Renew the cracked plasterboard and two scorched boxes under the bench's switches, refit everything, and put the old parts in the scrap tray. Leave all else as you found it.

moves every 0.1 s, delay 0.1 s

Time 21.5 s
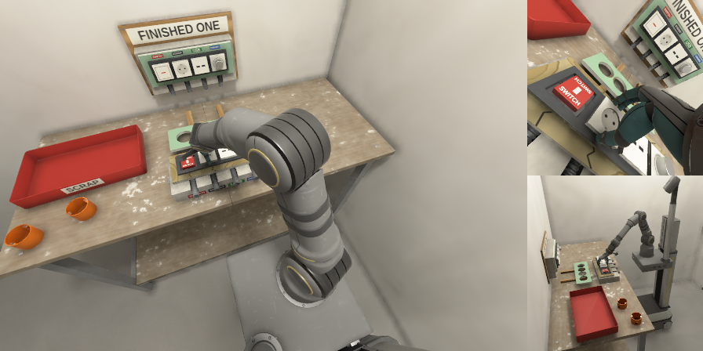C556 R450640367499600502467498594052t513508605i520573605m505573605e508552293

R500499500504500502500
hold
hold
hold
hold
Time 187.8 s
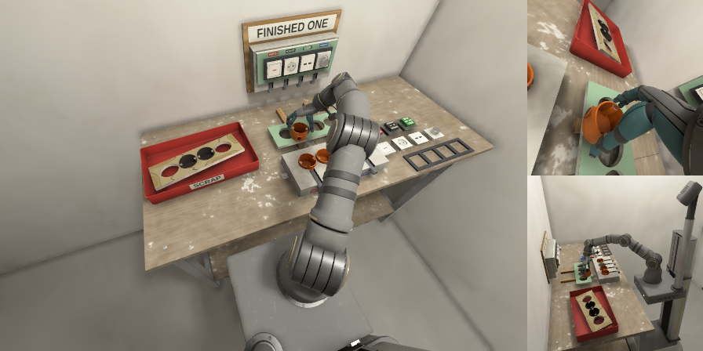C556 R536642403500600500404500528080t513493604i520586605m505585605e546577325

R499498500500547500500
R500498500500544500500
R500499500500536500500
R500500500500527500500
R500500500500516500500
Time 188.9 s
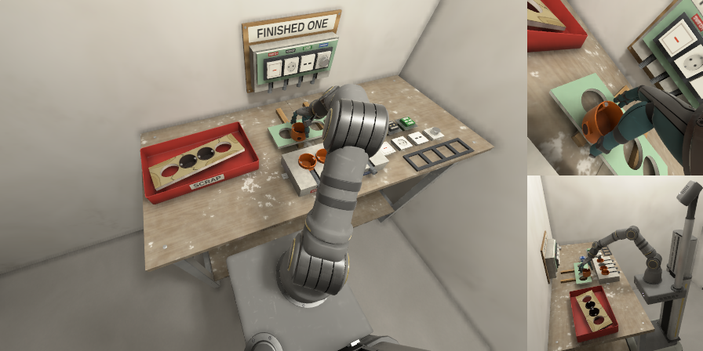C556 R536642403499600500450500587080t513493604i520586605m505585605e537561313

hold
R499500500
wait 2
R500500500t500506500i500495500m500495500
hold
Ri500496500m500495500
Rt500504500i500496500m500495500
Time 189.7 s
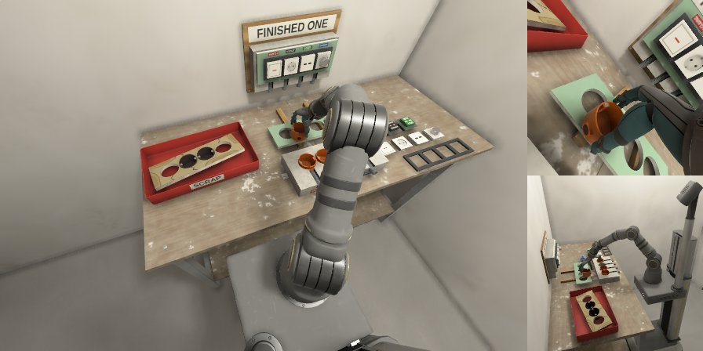C556 R536642403499600500450500587074t513496605i520582606m505583605e537561313

Rt500505500i500496500m500495500
Rt500506500i500496500m500495500
Rt500505500i500496500m500495500
Rt499500500i500496500m501500500
Rt500499500i500500499
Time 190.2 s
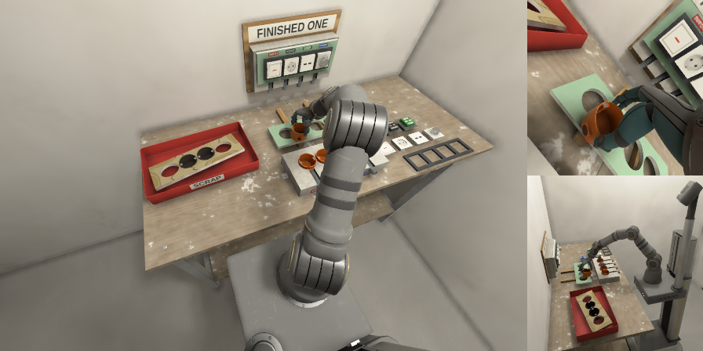C556 R536642403499600500450500587061t513503604i520576605m505576605e537561313

Rt500508500i500499500m500497500
Rt501515500i500496501m500494500
Rt501519499i499493501m500491499
Ri499492500
Ri499491500m500489499
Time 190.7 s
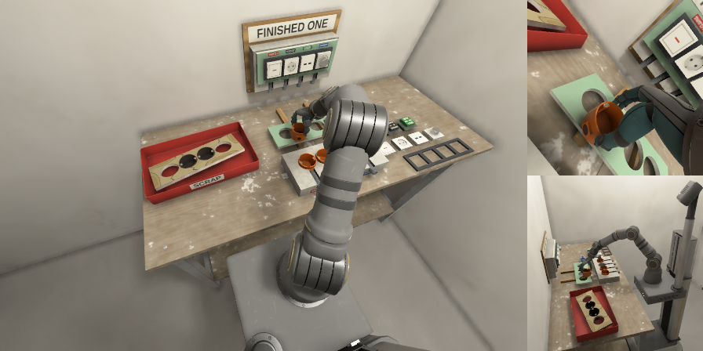C556 R536642403499600500450500587059t513505605i520576606m505576605e537561313

hold
Rm500490499
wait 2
R502483499
R506468497500499499500
R518461489500493499500
R531468479500487500500
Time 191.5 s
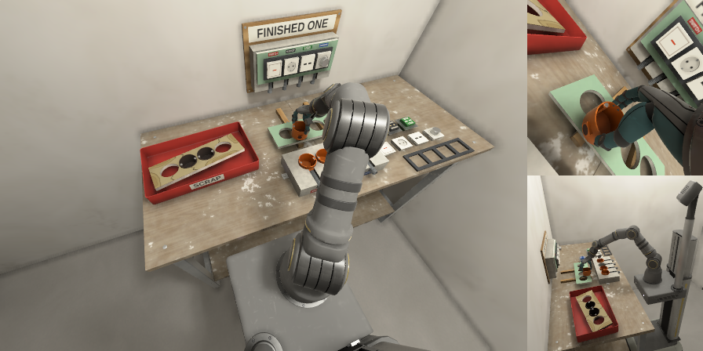C556 R537638403499600500450500587058t513505605i520575606m505576605e537560312

R545481470500479500500
R553490465500474500500
R558497462500471500500
R558500462500471500500
R554501464500472501500
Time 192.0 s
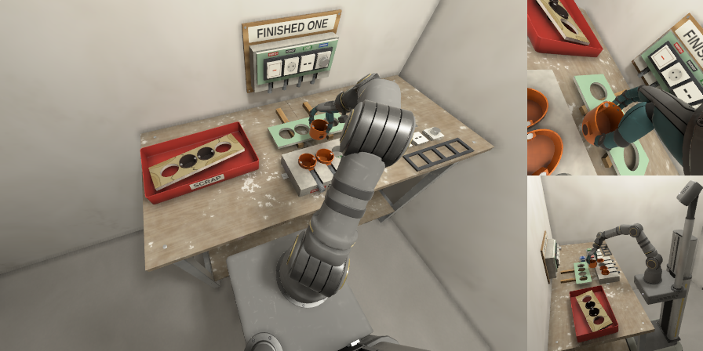C556 R554629391500600500428500569058t513505605i520575606m505576605e544559308

R547502469499474500500
R535508477499482500500
R523512485
R511511492
hold
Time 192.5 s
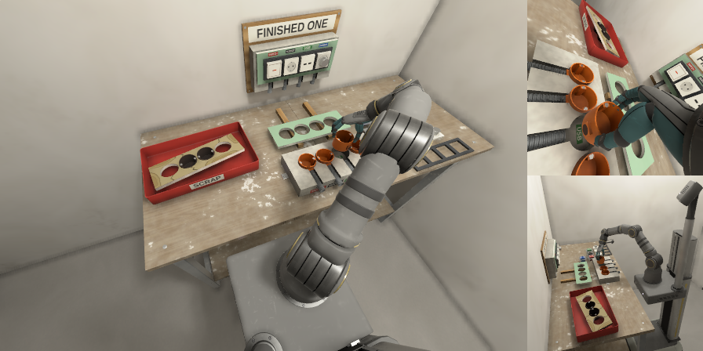C556 R572631380500600500410500543058t513505605i520575606m505576605e554564309

hold
hold
hold
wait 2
R499501500500504500500
R499503499499511501500
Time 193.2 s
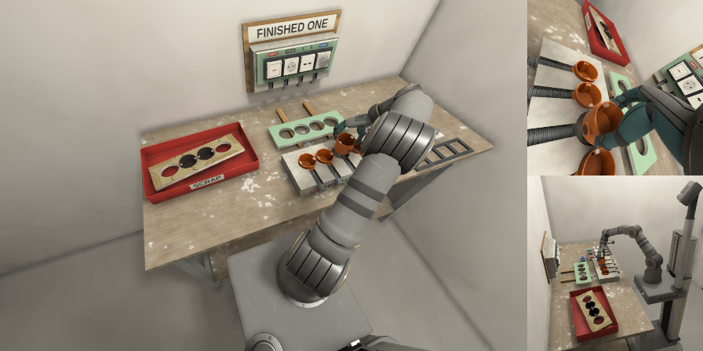C556 R574633378500600500409500542058t513505605i520575606m505576605e555565309

R499504498499514501500
R499506498499511501500
R499506499
R499507500
R500507501
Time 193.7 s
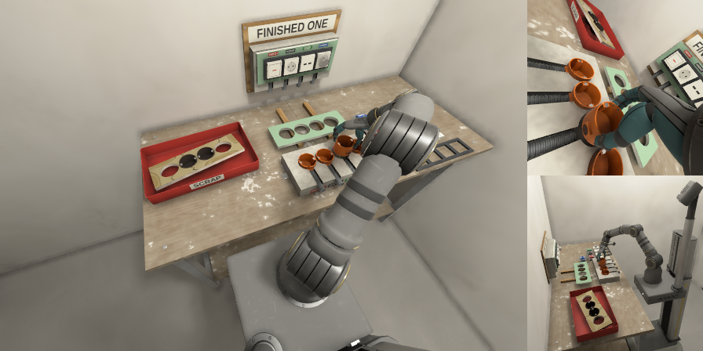C556 R573635378499600499416499554058t513505605i520575606m505576605e554563307

R500506500
R500505500
R499504500500499500500t499517499
R499504500
R500504500500498500500
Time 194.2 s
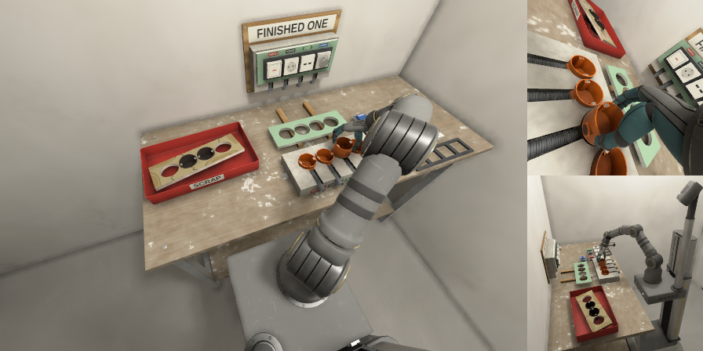C556 R573638378499600499416499554058t513505605i520575606m505576605e554563308

R500505500500497500500
R500505501500496500500
R499506501500496500500
R500506501
R500505500
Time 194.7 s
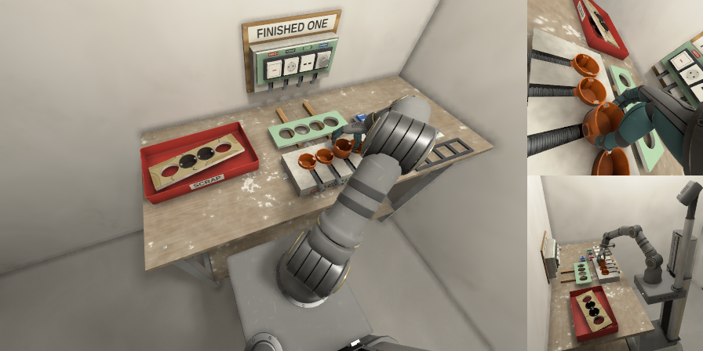C556 R573640378499600499413499550058t512505605i520575606m505576605e555565309

R500503500
R499502500500502500500
R499502500500505500500t502517499
R500501500500507500500
R500501500500508500500
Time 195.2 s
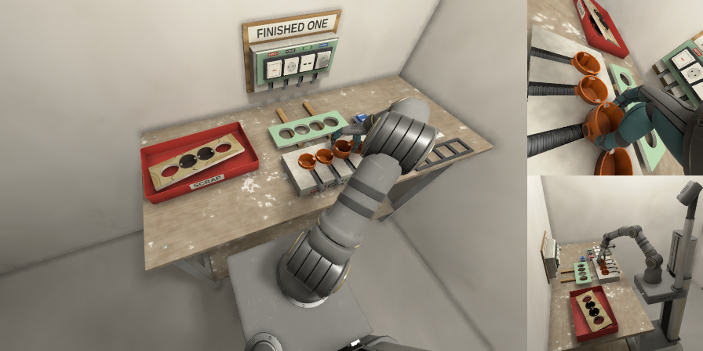C556 R573641378499600499415499552058t512505604i520575606m505576605e555565309

R500503500500506500500
R500504501500503500500
R499505500500499500500
R500505501500496500500
R499506500
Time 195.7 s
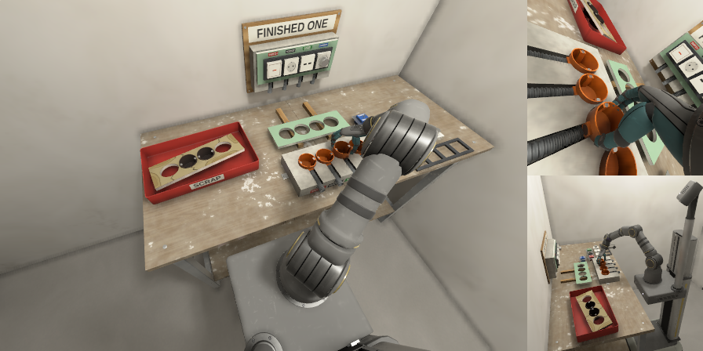C556 R573643378499600499418499557058t513505605i520575606m505576605e555564308

R500507500
R500507500
R500506500
R499505501
hold
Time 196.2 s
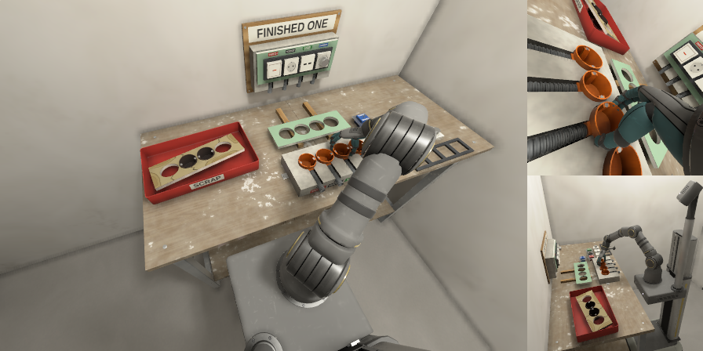C556 R573646378499600499416499554058t513505605i520575606m505576605e556565309

hold
R500500500
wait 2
Rt500509500i499496500m500495500
Rt500501500i500499500m500499500
Rt500499500i500501500m500501500
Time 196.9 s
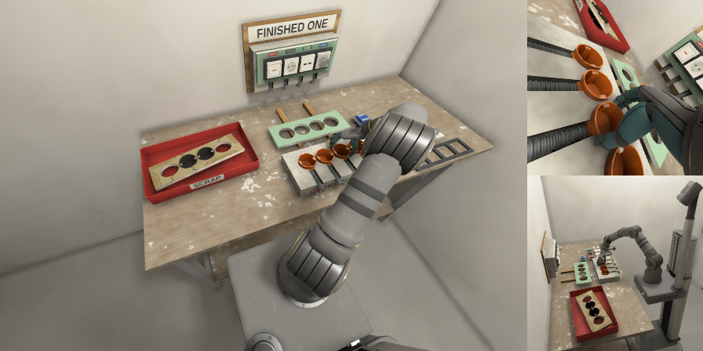C556 R573646378499600499416499555059t513504605i520575605m505576605e556566309

Rt500499500i500502500m500502500
Rt500498500i500503500m500502500
Rt500498500i500503500m500503500
Rt500491500i500508500m500508500
Rt500488499i500510499m500511500
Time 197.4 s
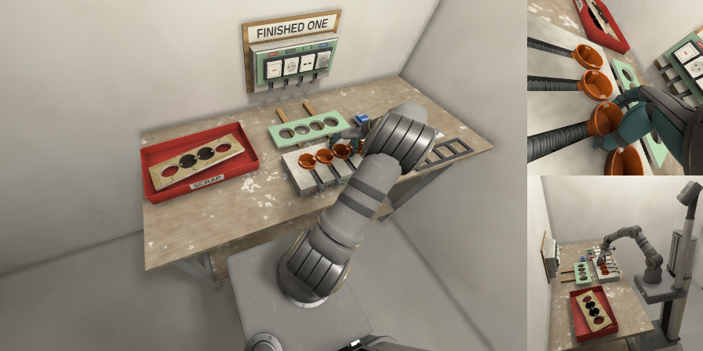C556 R573646378499600499416499555066t513501605i520579606m505579605e556566309

Ri500508499
hold
hold
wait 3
R499491500
R498475501
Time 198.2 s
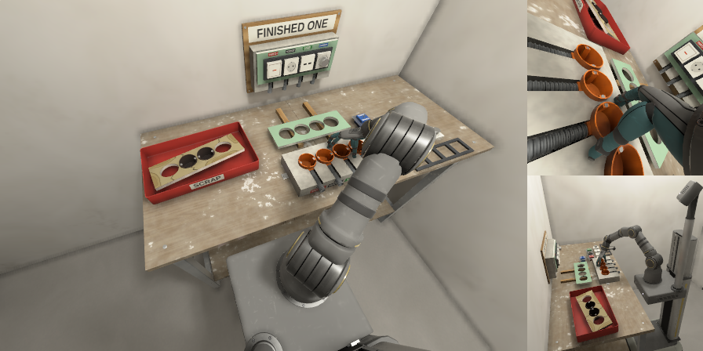C556 R573646378499600499416499555081t513490603i520588605m505589605e556566309

R488464502500497500500
R471464505500492500500
R452474508500487500500
R439486511500483500500
R433494512500481500500
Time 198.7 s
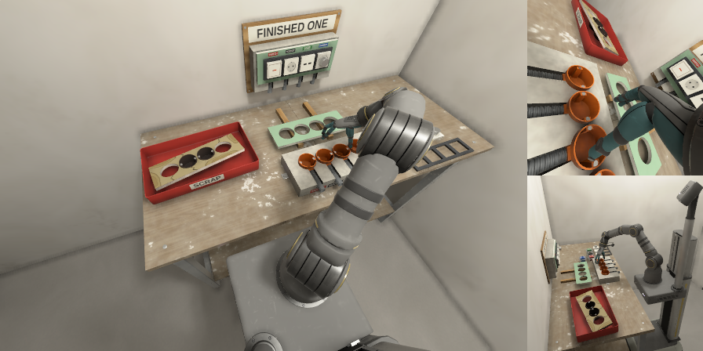C556 R563634379499600499412499547081t513490603i520588605m505589605e552561307

R431498512500480500500
R431499512500480500500
R431500512500480500500
R431500512500480500500
R431500512501481500500
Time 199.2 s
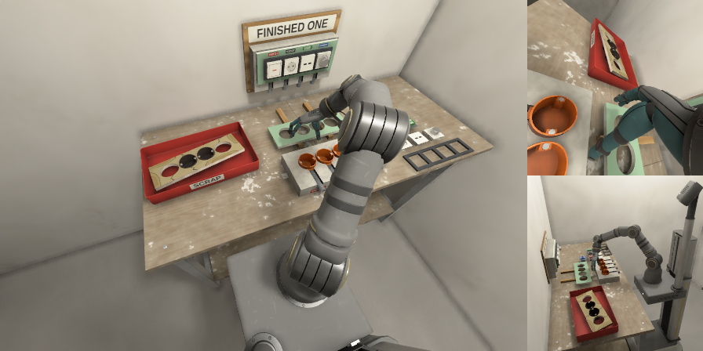C556 R534633384500600499402500519081t513490603i520588605m505589605e544561311

R431500512501481500500
R430500512501481500500
R431500512500481500500
R431499512500481500500
R433499512500481501500
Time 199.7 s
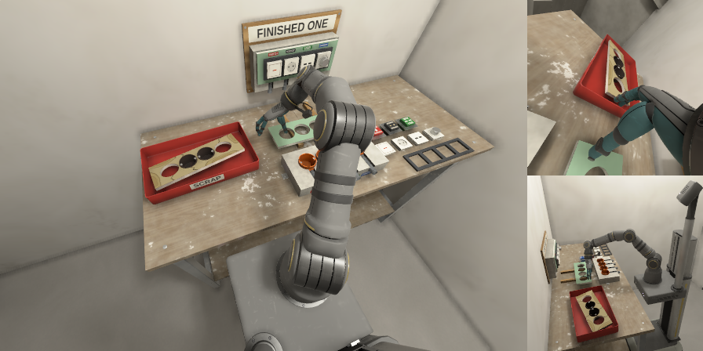C556 R505633389500600499400500491081t513490603i520588605m505589605e536566319

R436500511501482501500
R444500510501484501500
R455500507501488500500
R470500505500492500500
R484500502500496500500
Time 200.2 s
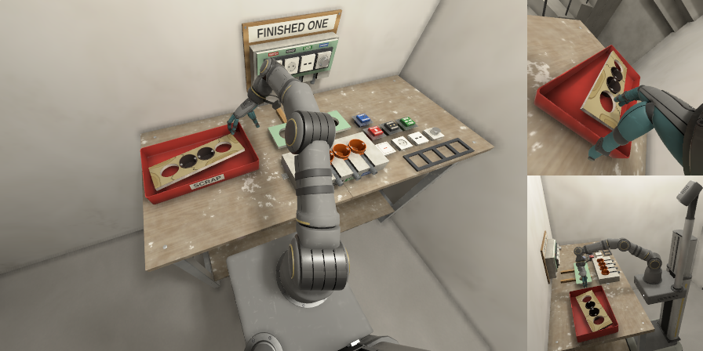C556 R481633393500600500405500468081t513490603i520588605m505589605e524578329

hold
hold
R501499500
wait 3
R501499501
hold
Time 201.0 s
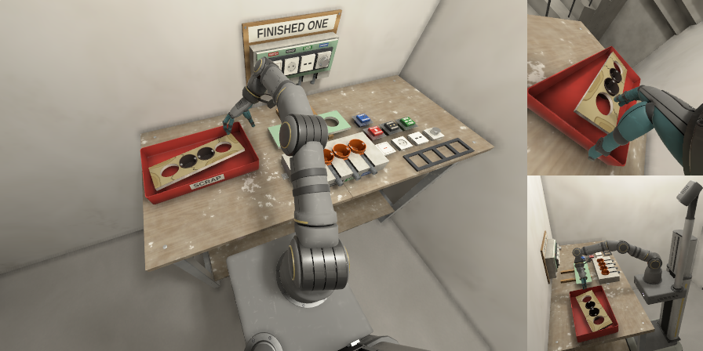C556 R478633394500600500406500466081t513490603i520588605m505589605e521581330

hold
hold
hold
B500493500
B499482500
B499468500
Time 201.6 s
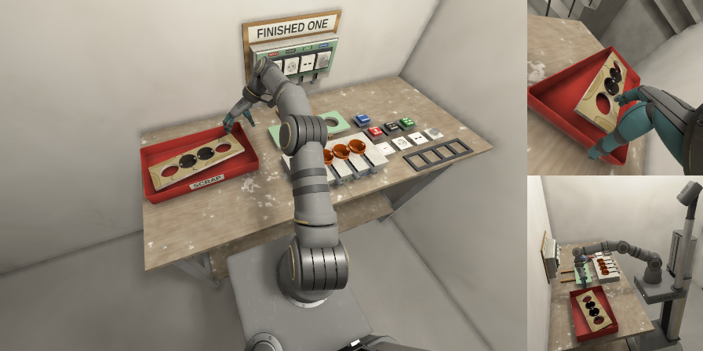C556 R479633394500600500406500466081t513490603i520588605m505589605e522581330

B498455500
B498445500
B498437500
B498432500
B498430500
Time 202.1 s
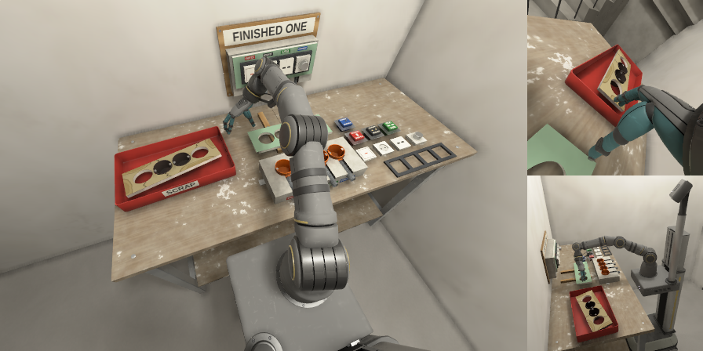C556 R479633394500600500406500466081t513490603i520588605m505589605e522581331

B497431500
B497435500
B498442500
B499452500
B499464500
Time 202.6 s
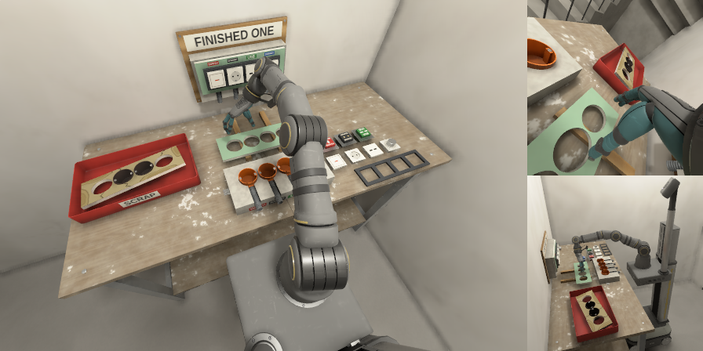C556 R478633394500600500406500466081t513490603i520588605m505589605e518582329

B499477500
B499490500
hold
hold
hold
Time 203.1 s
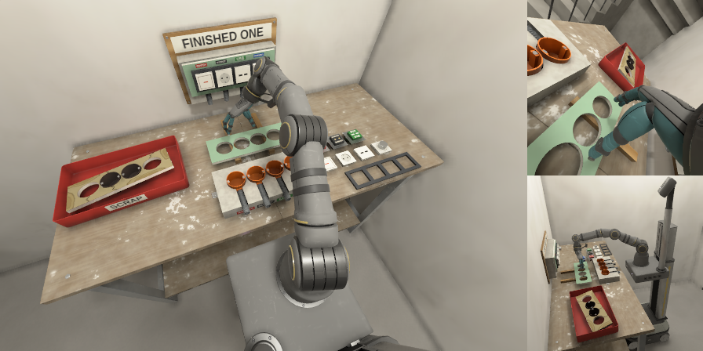C556 R479633394500600500406500466081t513490603i520588605m505589605e522581330

hold
R500510500
R500519499
R500525499
R500522499
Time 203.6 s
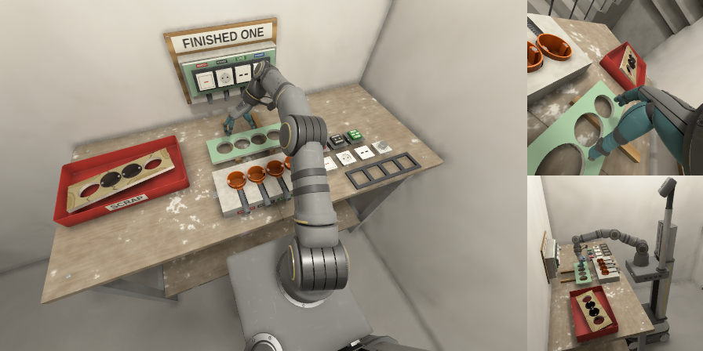C556 R478636394500600500406500466081t513490603i520588605m505589605e521582331

R500514500
hold
hold
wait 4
R500512500
R500525500
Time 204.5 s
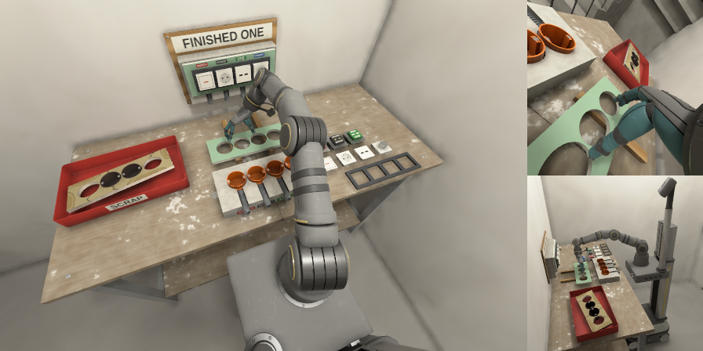C556 R478642394500600500406500466081t513490603i520588605m505589605e522583331

R500533500
R501530500
R501519500
hold
R500502500
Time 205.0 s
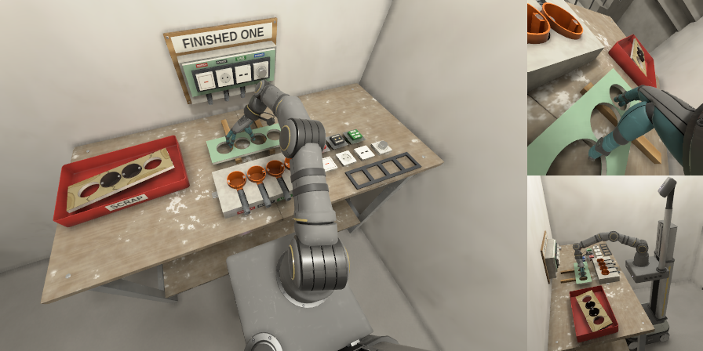C556 R478652394500600500406500466081t513490603i520588605m505589605e522586333

hold
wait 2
Rt500502501i500497501m500497500
Rt500504501i500495501m500495500
Rt500504501i500495500
Rt500505501i500498500m500495500
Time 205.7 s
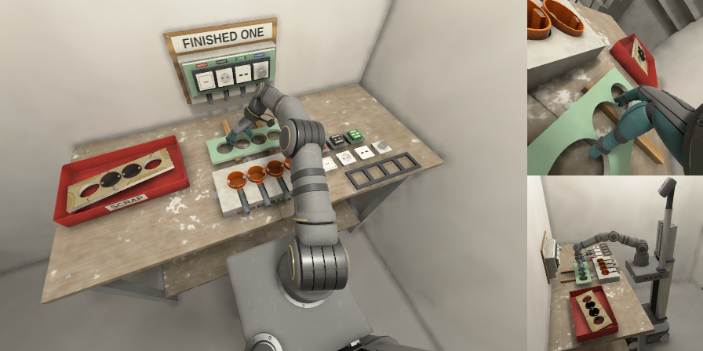C556 R478653394500600500406500466081t513490604i520586605m505588605e522587333

Ri500505499m500495500
Rt500501500m500495500
Rt500498500m500495500
Rm500495500
Rt500511502i500497501m500495500
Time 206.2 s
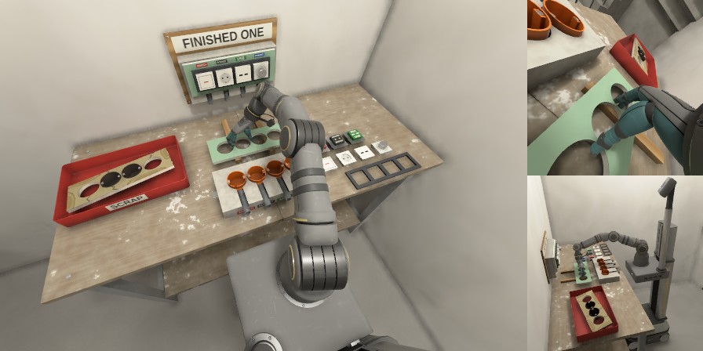C556 R478653394500600500406500466076t513494604i520585606m505580605e522587333

Rt500526503i500489502m500489499
Rt501537501i499484503m500484498
Rm500481498
Rt501534499i499486501m499480497
hold
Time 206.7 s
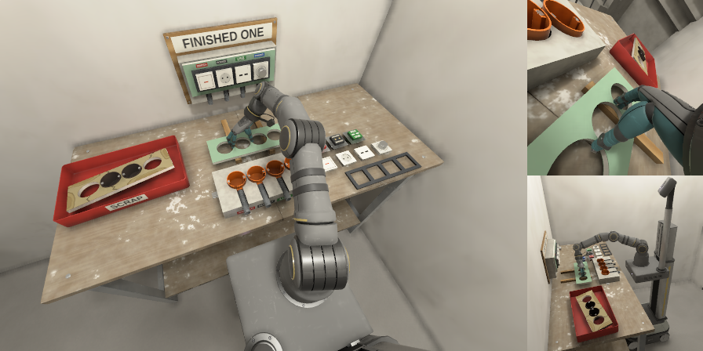C556 R478653394500600500406500466069t513498606i520580607m506579605e522587333

hold
Ri500488501m500480497
hold
R500500500
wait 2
R500484499
R501467497
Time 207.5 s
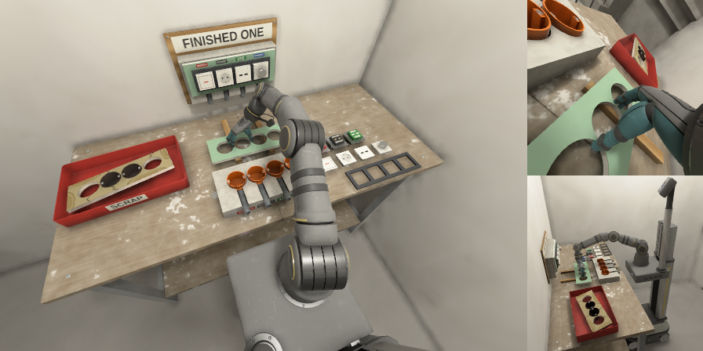C556 R478653394500600500406500466069t513498606i520580607m505579605e522587333

R505454485501500501500
R512454469502500501500
R517466451503500501500
R522480441505500502500
R523492435505500502500
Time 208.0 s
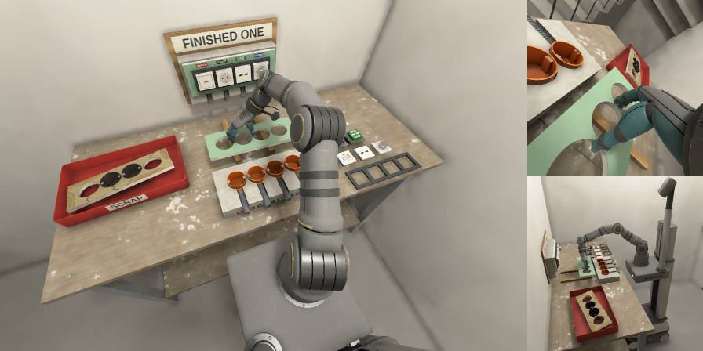C556 R481638386499600502406500466069t513498606i520580607m505579605e526571324

R524498434505500502500
R523500435505499501500
R522501440505499501500t500533499
R518502451
R513504465
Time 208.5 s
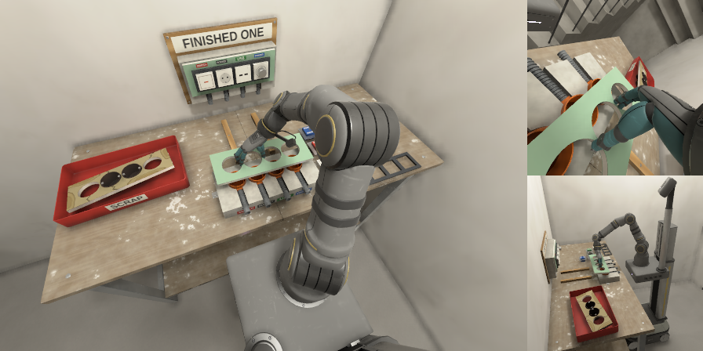C556 R491637357496599511406500466069t513498606i520580607m505579605e531552300

R507504480500500500500
hold
R501500498
hold
hold
hold
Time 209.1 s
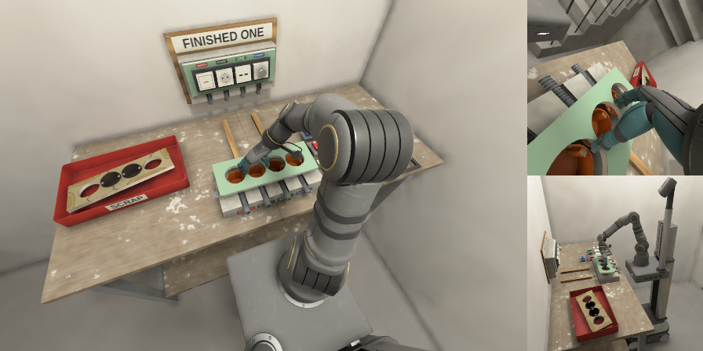C556 R494638350495599512406500466069t513498606i520580607m505579605e530548292

hold
R501504500501500499500
R502509500503500499500
R502512500
R501511501t499532499
R501509501
R500506501
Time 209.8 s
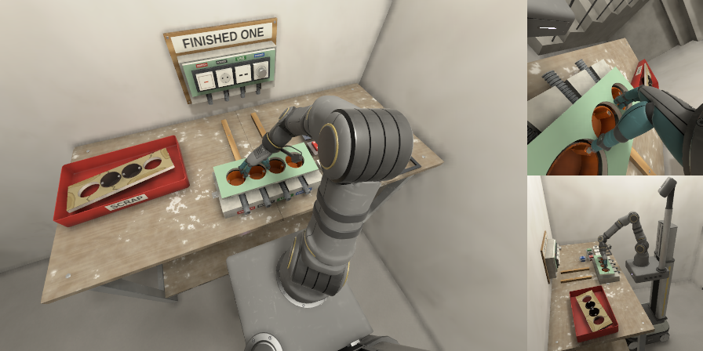C556 R494641350496599514406501466069t513498606i520580607m505579605e530549293

R500504502
R499502504
R498501505
R497500505
hold
